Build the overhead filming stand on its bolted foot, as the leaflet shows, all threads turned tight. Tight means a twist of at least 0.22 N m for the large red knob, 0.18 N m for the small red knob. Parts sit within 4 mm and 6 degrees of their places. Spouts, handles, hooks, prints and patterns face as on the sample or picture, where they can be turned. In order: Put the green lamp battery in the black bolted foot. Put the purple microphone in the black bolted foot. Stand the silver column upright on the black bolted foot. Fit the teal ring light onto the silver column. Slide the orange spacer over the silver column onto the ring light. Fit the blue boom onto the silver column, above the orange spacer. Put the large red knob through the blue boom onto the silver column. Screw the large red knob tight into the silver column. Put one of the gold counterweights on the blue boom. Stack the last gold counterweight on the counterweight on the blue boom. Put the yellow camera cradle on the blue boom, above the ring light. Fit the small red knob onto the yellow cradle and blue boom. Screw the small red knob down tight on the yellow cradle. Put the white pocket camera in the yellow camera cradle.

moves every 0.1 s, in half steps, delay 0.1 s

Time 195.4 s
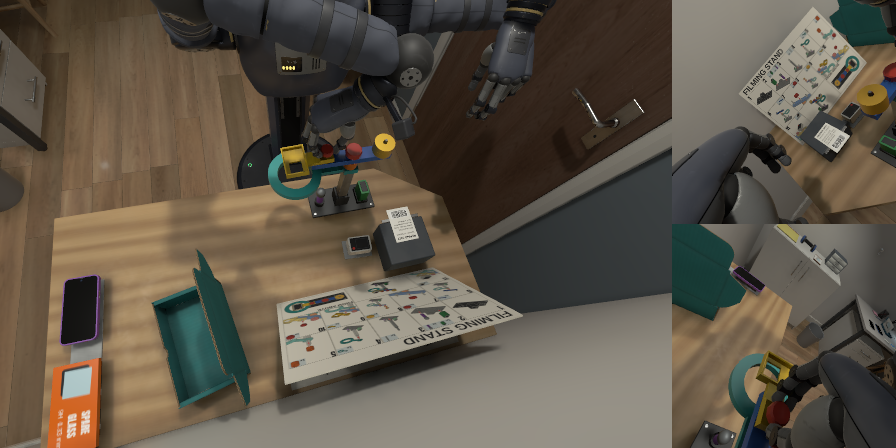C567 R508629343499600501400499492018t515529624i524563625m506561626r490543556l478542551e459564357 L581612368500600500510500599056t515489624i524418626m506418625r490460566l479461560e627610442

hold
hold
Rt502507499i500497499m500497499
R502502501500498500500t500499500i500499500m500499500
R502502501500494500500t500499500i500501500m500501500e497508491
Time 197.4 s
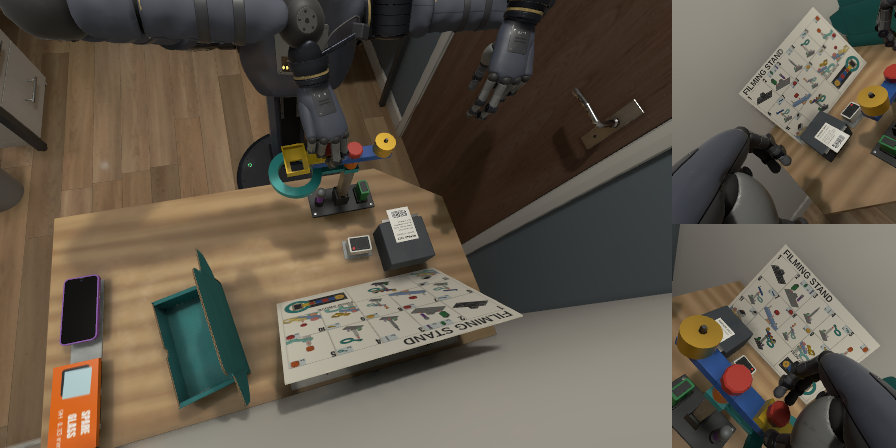C567 R508629343499600500555501416033t515523625i524570625m506571626r490540565l479539560e415573348 L581612368500600500510500599056t515489624i524418626m506418625r490460566l479461560e627610442

R500500500503402499500
R500500500501402498500e481612454
R501502498501400498500e512624447
R499504496502396501500
R501502498502394501500
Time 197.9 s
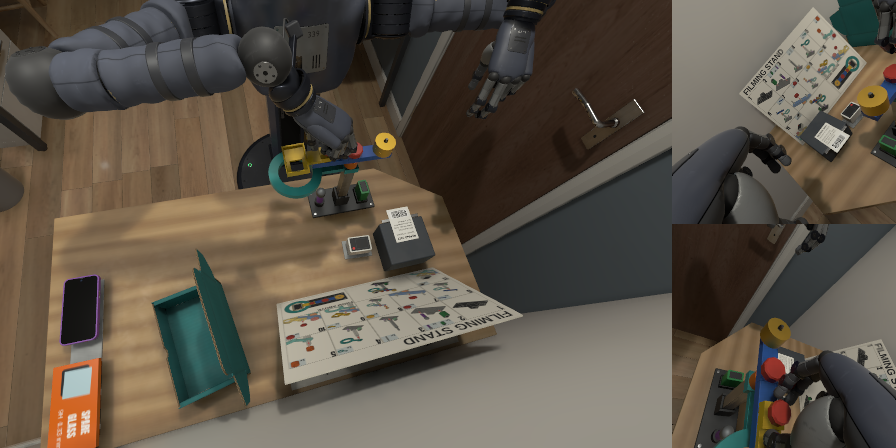C567 R508629343499600500600501494033t515523625i524570625m506571626r490540566l479539560e407599337 L581612368500600500510500599056t515489624i524418626m506418625r490460566l479461560e627610442

R501500503500394500500
R501500503500396500500
R500500500500396500500e585516483
R500500500500396500500e589498490
R502500501500396500500
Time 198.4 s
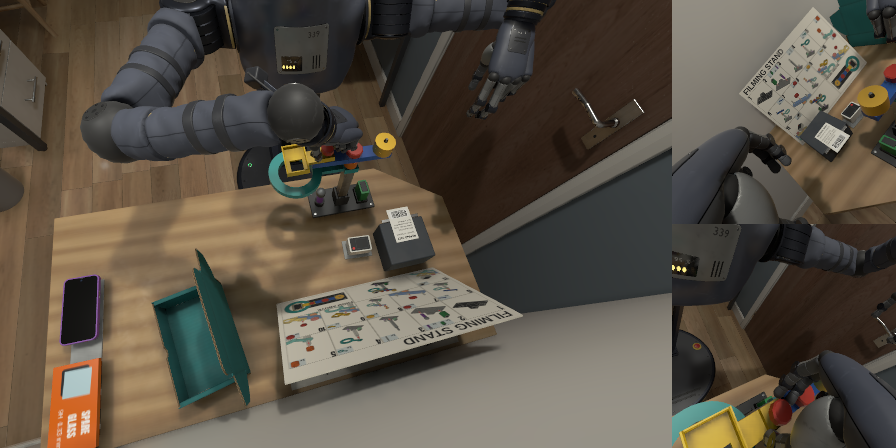C567 R508629343499600500560500580033t515523625i524570625m506571626r490540566l479539560e425611330 L581612368500600500510500599056t515489624i524418626m506418625r490460566l479461560e627610442

R502500501500396500500e591476503
R500500500500398500500e571440514
R500498500500432500500e544444514
R499498502500472500500
hold
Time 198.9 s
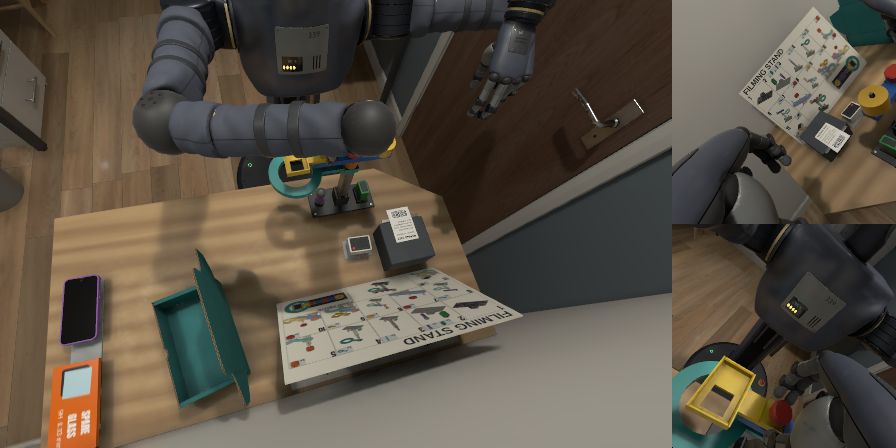C567 R509629343500600501477499597033t515523625i524570625m506571626r490540566l479539560e445603332 L582612368500600500510500599056t515489624i524418626m506418625r490460566l479461560e627610442

hold
R500498500498502499500t500504500i500498500m500497500e495488503
R499496502496504499500t500506500i500496500m500494500e492480504
R499496504t500506500i500496500e492482504
R497498501500502500500t500505500i500496500m500494500e495486503
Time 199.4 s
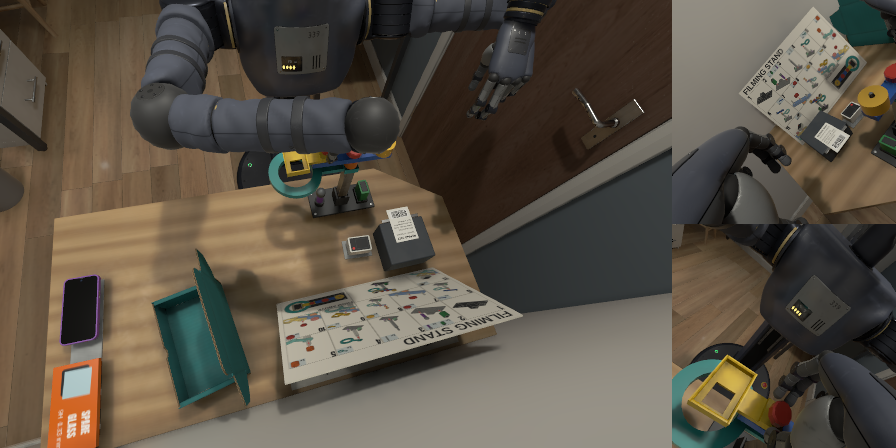C567 R508629343500600500475500597027t515526625i524569625m506568626r490540566l479539560e444600332 L582612368500600500510500599056t515489624i524418626m506418625r490460566l479461560e627610442

R498500499500502500500t500500499i500496500m500494499e497490501
R500500500500502500500i500495500m500499499
R500500500500504500500i500495500
R500500500500510500500i500495500
R500500500500528500500t501504499i499499499m500497499
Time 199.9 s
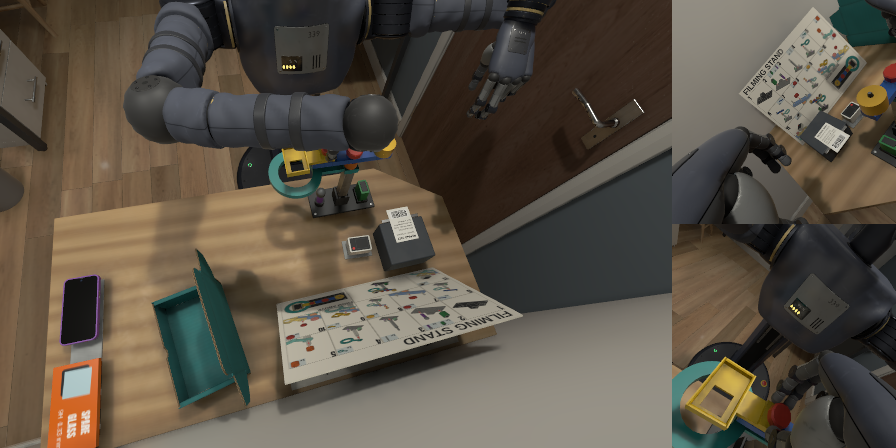C567 R508628343500600500478500597022t515526624i524562626m506564625r490540566l479539560e443598333 L581612368500600500510500599056t515489624i524418626m506418625r490460566l479461560e627610442

R498500499500550500500t501510498i499498498m500495498r500501498l500500498
R498500499500574500500t502515497i499495498m500493498r500500497
R498500499499594497500i499494498l501500497
R498500499499604497500i499493498m500493498r500500497e402486513
R498500499501606498500r500500497l501501497
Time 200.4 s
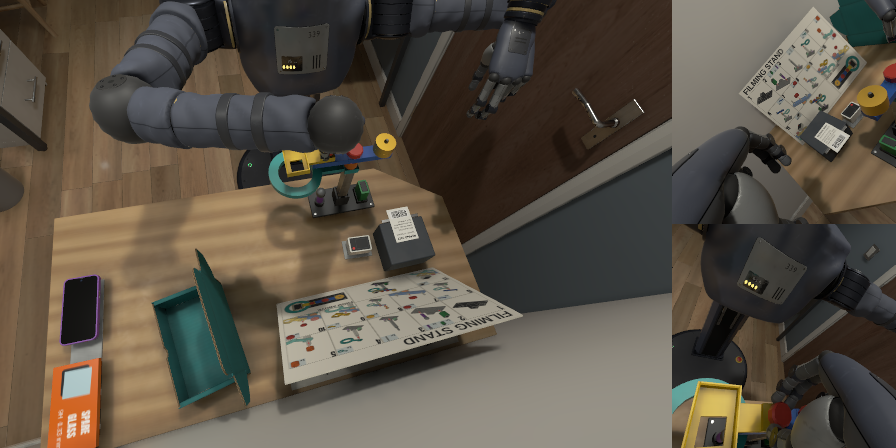C567 R508629343500600499532501595019t514529624i524562625m506563625r490540563l479539557e430598332 L582612368500600500510500599056t515489624i524418626m506418625r490460566l479461560e627610442

R500498500501606498500r500500497e411468531
R500498500501606498500r500500497l500500498
R499500502498604499500l500500498e434440549
R499500502498602499500r500501498l500500498
R499498502499598497500e475416559
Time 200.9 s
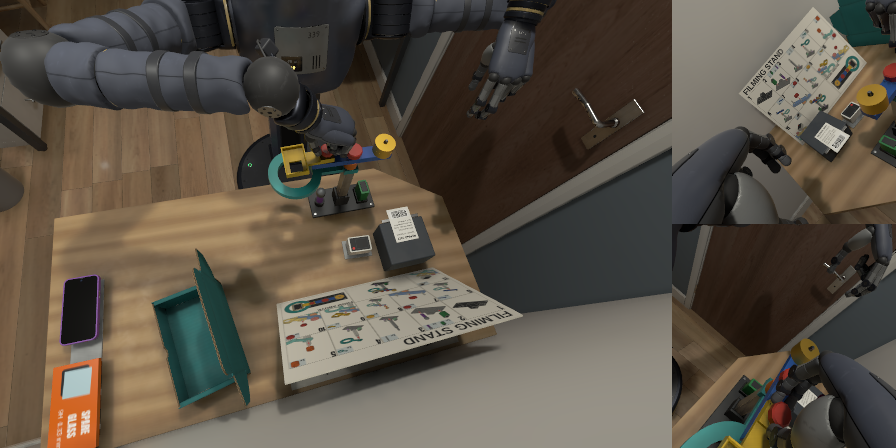C567 R508629343499600499597501526019t514529624i524562625m506563625r491540559l479540554e408588341 L581612368500600500510500599056t515489624i524418626m506418625r490460566l479461560e627610442

R500498500501594498500
R500500500500592500500t503512496r499501499l500501499
R500500500500592500500e542406568
R500498500500594500500t502509498i498495499m500494498r499501499l500501499
R500498500500600500500t501508498m500495498r500501499l500501499
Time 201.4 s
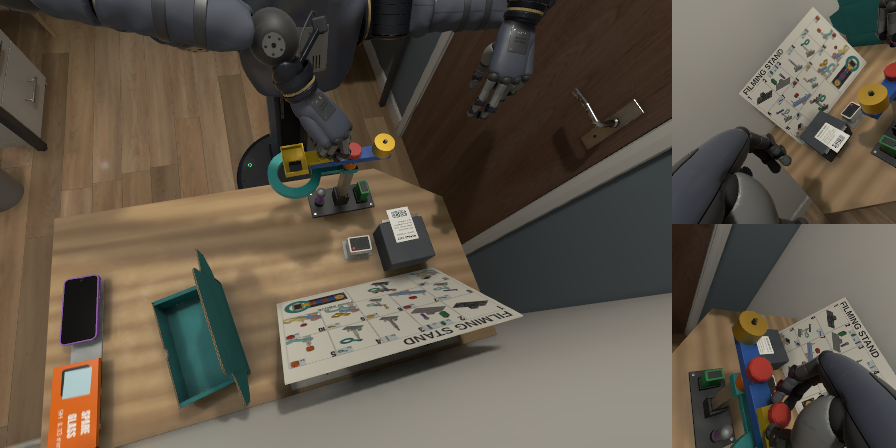C567 R508629343499600500581500442019t515529624i524562625m506563625r490542557l479541552e409565358 L581612368500600500510500599056t515489624i524418626m506418625r490460566l479461560e627610442

R500500500498606499500e593436552
R500500500499608497500r500501499e598462529
R500498500501606498500e597490499
R500500500500606500500t501510498e594510481
R498500499500606500500t501512497i499494498m499494497
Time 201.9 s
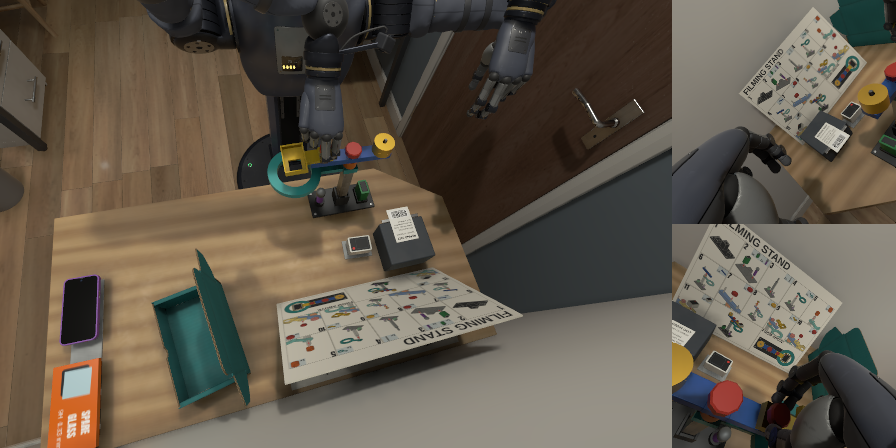C567 R508629343500600500498500400020t515528624i523562625m506563625r490543556l478542551e433551368 L582612368500600500510500599056t515489624i524418626m506418625r490460566l479461560e627610442

R498500499500604500500t501510498m499495498
R500500500500604500500i500495499e582512500
R500500500500606500500e561542460
R498500499500602500500t502512497i499495498e539566430
R499500497500592500500t502513496i498493497m500494497e525560439
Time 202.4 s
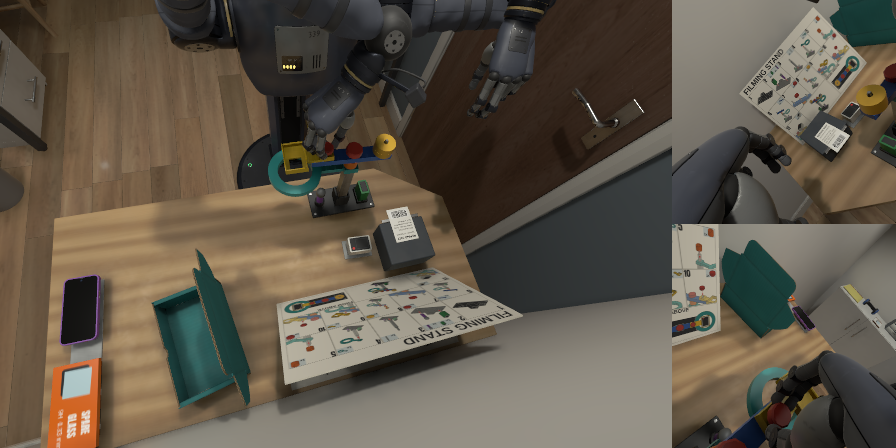C567 R508629344500600499415500448019t515528624i524562626m506563625r490543556l478542551e454556364 L582612368500600500510500599056t515489624i524418626m506418625r490460566l479461560e627610442

R498502499500584500500e535504509
R499500502500556500500t502511497i499495499m500495498e530474543
R501498503498522499500t502512497i499495499m500494498
Rt501508498i499496499m501496499
R497500497
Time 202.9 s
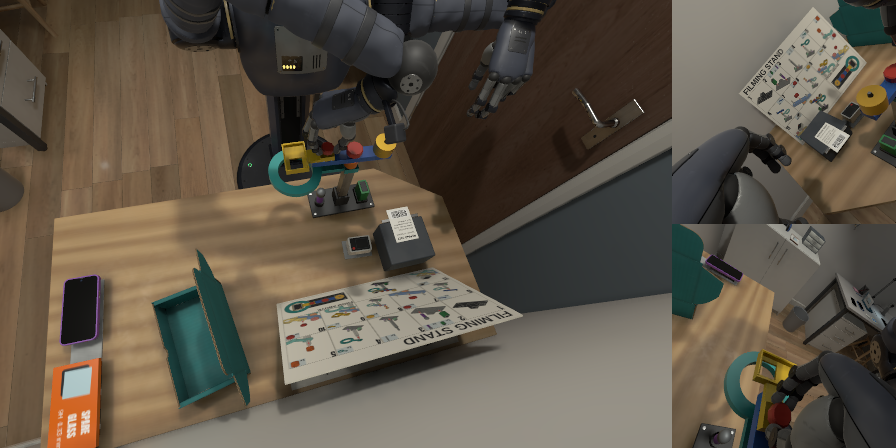C567 R508629344500600499400500506019t515528624i524562625m505563625r490543556l478542551e461560362 L582612368500600500510500599056t515489624i524418626m506418625r490460566l479461560e627610442

hold
hold
R500500500500496500500t501507499i500496499m500496499
R500500500500490500500t500503500i500499500m500499500e494504492
R498500499500476500500t500499500i500501500m500501500e486512479
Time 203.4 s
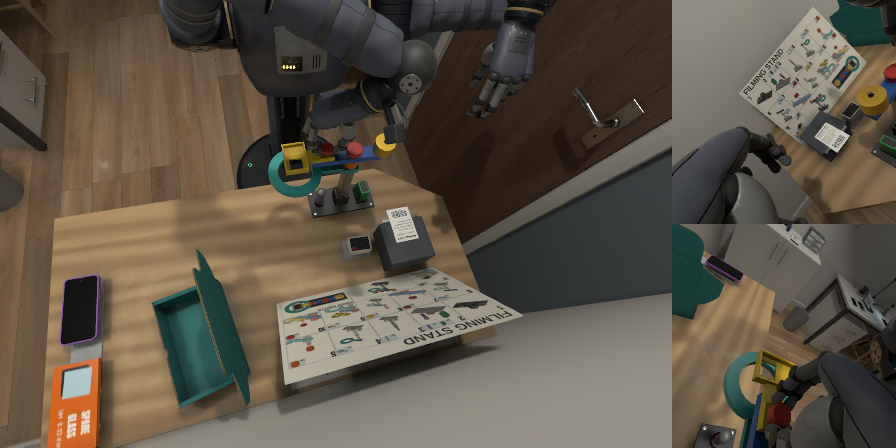C567 R508629343500600499400500505020t515528624i524562625m506563625r490543556l478542551e461560362 L582612368500600500510500599056t515489624i524418626m506418625r490460566l479461560e627610442

R498500499500458500500t499498500i499502500m500502500e477522466
R500500500500430500500t499497500i499503500m500504500e471506480
R500500500500408500500t499496500i500504500m500504500e468468523
R499498502500400500500t500496500i500506500m500505500r500499502l500499501e457460530
R499498504499398502500t500499500r500498506l501498505
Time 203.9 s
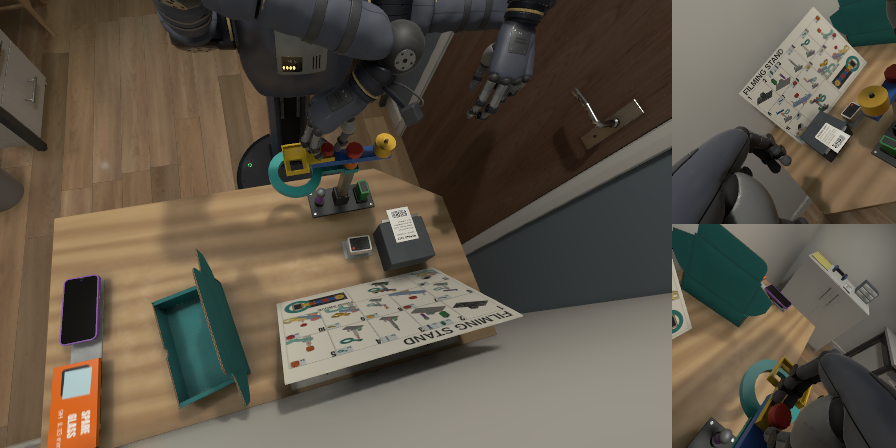C567 R508629343500600500411500455027t515524624i523566625m506567625r490543556l478542551e455560360 L581612368500600500510500599056t515489624i524418626m506418625r490460566l479461560e627610442

R498500499499398502500i500503500r500499505l500499504
R499502497500398500500m500501500r500499503l501498504
R499500497502398501500r500500502l501498503
R497500501502398501500r500500502l501499503
R499500502500398500500r500500502
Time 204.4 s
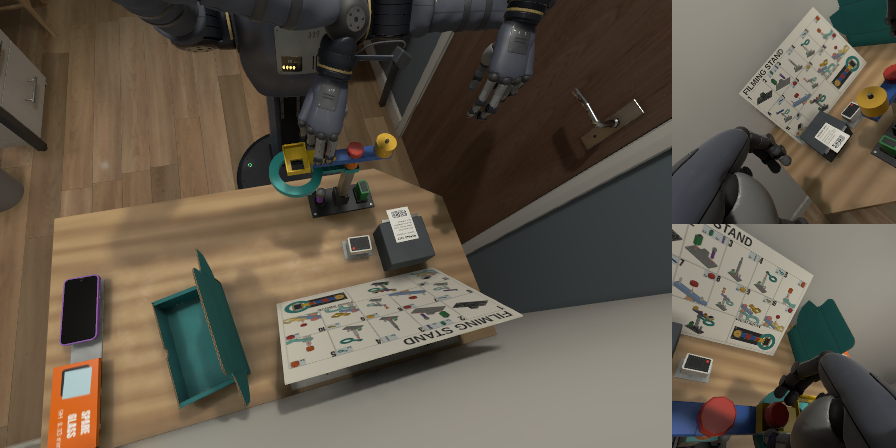C567 R508629343500600500487500401033t515523624i523571625m506570625r490541562l479539557e434560356 L581612368500600500510500599056t515489624i524418626m506418625r490460566l479461560e627610442

R500500500500398500500r500500502
R498500499500398500500r500500502l500500501e409570469
R498500499500398500500r500500502
R500500500500400500500
R500500500502402501500r500499501e466596462
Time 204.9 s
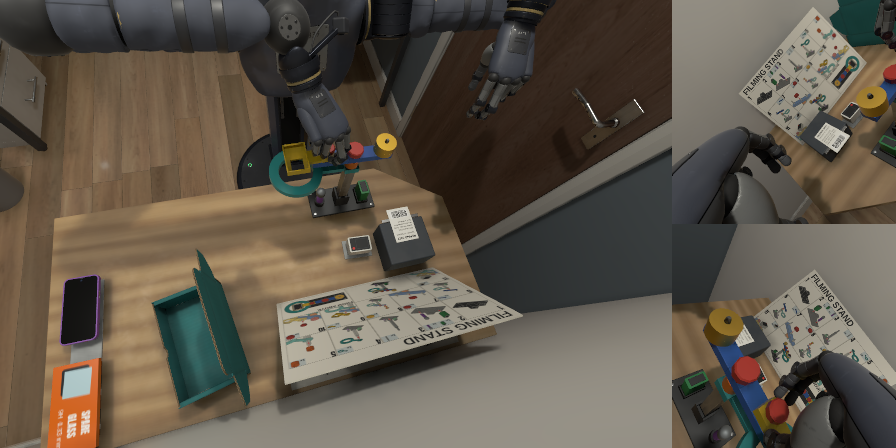C567 R508629344500600499574500433033t515523624i523571625m506570625r490541565l479539559e410578346 L581612368500600500510500599056t515489624i524418626m506418625r490460566l479461560e627610442

R501500498502402501500e494612452
R501502498502402501500
R499502497500400500500
R500500500500398500500
R501500503500396500500
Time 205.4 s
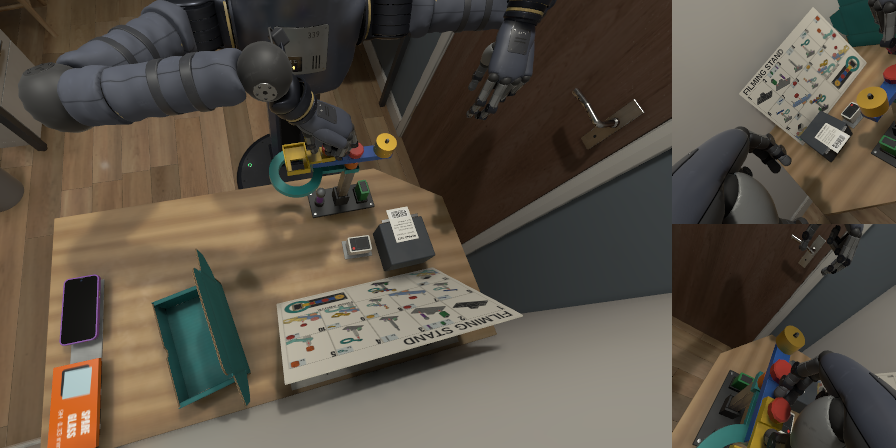C567 R508629343500600500598500519033t515523624i523571625m506570625r490540566l479539559e409602336 L581612368500600500510500599056t515489624i524418626m506418625r490460566l479461560e627610442

R502500501500398500500
R501500498500432500500e557512486
R500500500500472500500
hold
hold
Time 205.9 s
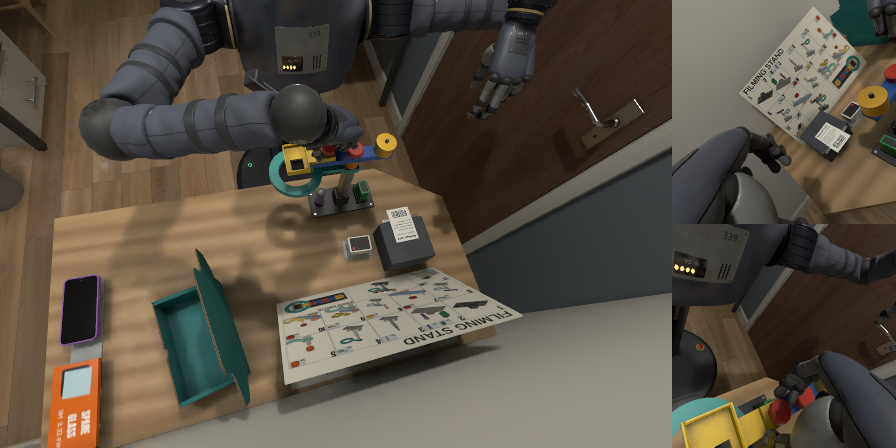C567 R508629343500600500563500578033t515523624i523571625m506570625r490540566l479539559e423609331 L582612368500600500510500599056t515489624i524418626m506418625r490460566l479461560e627610442

R502500501497502501500t500503500i500497500m500497500
R506498502497504503500t500505500i500495500m500495500
Rt500505500i500495500m500495500
R502498501500502500500t500505500i500495500m500495500
R500500500500502500500t500504500i500495500m500495500
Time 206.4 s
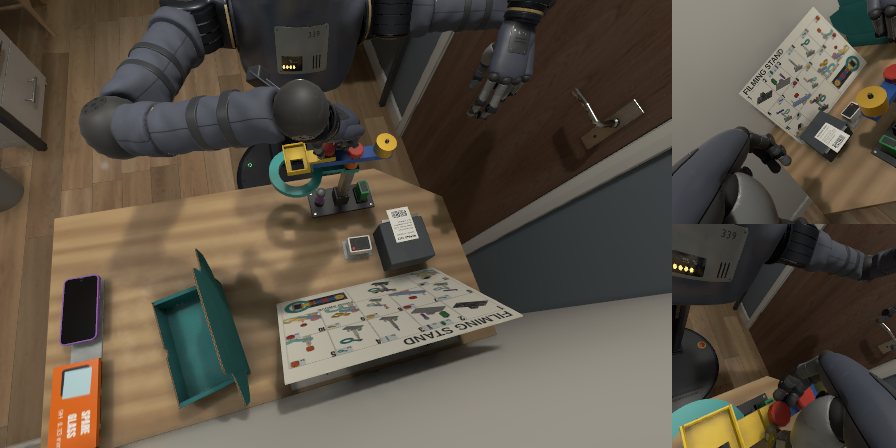C567 R509628344499600499564502577024t515527624i523566625m506566625r490540566l479539559e424608331 L582612368500600500510500599056t515489624i524418626m506418625r490460566l479461560e627610442

R498500499500502500500t500499500i500494500m500500499
R500500500500504500500t500505499i500498499m500498499
R500500500500510500500t501512497i500497498m500496498r500500498l500501498
R500500500500528500500r500500497l501500497
R498500499500548500500i499496499m499495498r500500497l501501497
